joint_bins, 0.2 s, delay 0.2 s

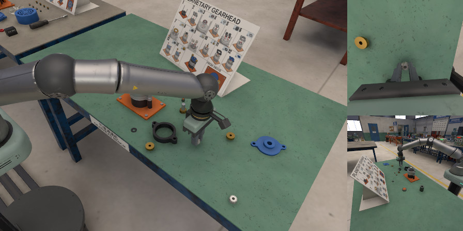R joints 65 64 38 55 -35 71 -122, 494 -520 849, 0 0 -100, -100 1 0, 18. Torso joints 469. Base. Camera 13 -798 1509, 55 44 -71, 64 -77 3

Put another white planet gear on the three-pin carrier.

127 109 131 150 133 127 140 17 128 128 128 128
